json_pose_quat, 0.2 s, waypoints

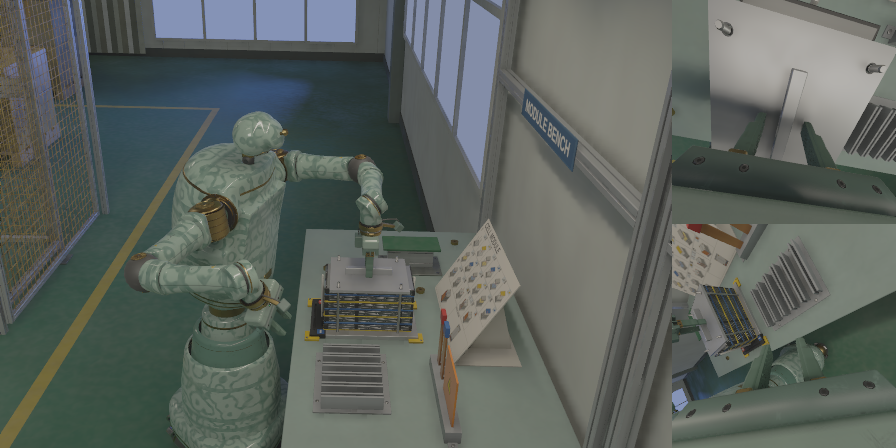R 421 -491 246, 26 52 -81, 1 -84 -54, 34. L 511 -50 185, 0 0 -100, 31 -95 0, 50. Base. Camera 961 -1740 1155, -28 86 -43, 95 32 2
{"right": {"position": [0.421, -0.491, 0.246], "rotation": [0.280, -0.951, 0.032, -0.129], "gripper": 0.034}, "left": {"position": [0.511, -0.050, 0.185], "rotation": [0.000, -0.987, -0.158, -0.001], "gripper": 0.050}, "base": [0.000, 0.000, 0.000]}

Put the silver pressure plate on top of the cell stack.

{"left": {"position": [0.511, -0.051, 0.185], "rotation": [-0.001, -0.987, -0.158, 0.000]}}
